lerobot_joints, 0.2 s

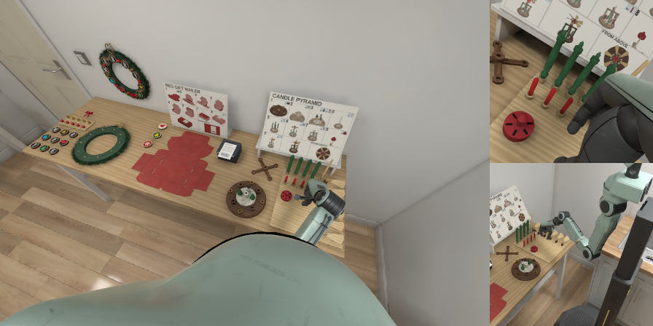R joints 24 4 106 19 -76 -19, 568 -123 125, 1 12 -99, 100 -4 0, 21, tips 19 28 149, 20 84 150, 8 52 89, -13 49 80. Torso joints 784. Base. Camera 100 22 936, 57 18 -80, 30 -95 0
{"j1.pos": 24.2, "j2.pos": 3.5, "j3.pos": 105.5, "j4.pos": 18.7, "j5.pos": -76.1, "j6.pos": -18.7, "grip.pos": 18, "thumb_x.pos": 19.2, "thumb_y.pos": 28.1, "thumb_z.pos": 148.7, "index_x.pos": 20.1, "index_y.pos": 83.7, "index_z.pos": 149.5, "middle_x.pos": 8.4, "middle_y.pos": 52.5, "middle_z.pos": 89.2, "ring_x.pos": -13.1, "ring_y.pos": 48.5, "ring_z.pos": 79.5, "t1.pos": 784.1, "forward.pos": 0.0, "left.pos": 0.0, "turn_left.pos": 0.0}

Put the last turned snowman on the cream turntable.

{"j1.pos": 23.3, "j2.pos": 8.6, "j3.pos": 99.4, "j4.pos": 13.4, "j5.pos": -72.3, "j6.pos": -8.9, "grip.pos": 18, "thumb_x.pos": 19.3, "thumb_y.pos": 28.1, "thumb_z.pos": 148.7, "index_x.pos": 20.0, "index_y.pos": 83.9, "index_z.pos": 149.5, "middle_x.pos": 8.3, "middle_y.pos": 52.5, "middle_z.pos": 89.3, "ring_x.pos": -13.1, "ring_y.pos": 48.5, "ring_z.pos": 79.6, "t1.pos": 784.1, "forward.pos": 0.0, "left.pos": 0.0, "turn_left.pos": 0.0}
